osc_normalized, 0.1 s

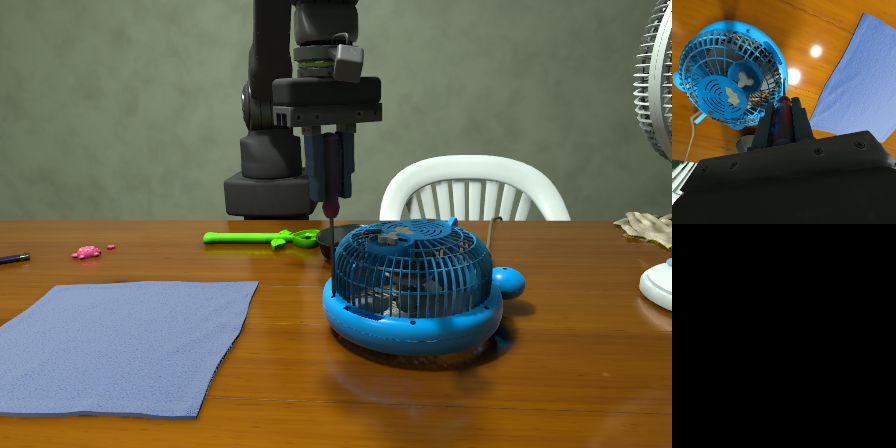R 668 214 187, 0 1 -100, 55 -83 0, 23. Camera 1200 269 297, -96 -9 -27, -9 100 -2

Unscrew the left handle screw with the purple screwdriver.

[0.000, 0.000, 0.000, 0.000, 0.000, 0.000, 0.76]
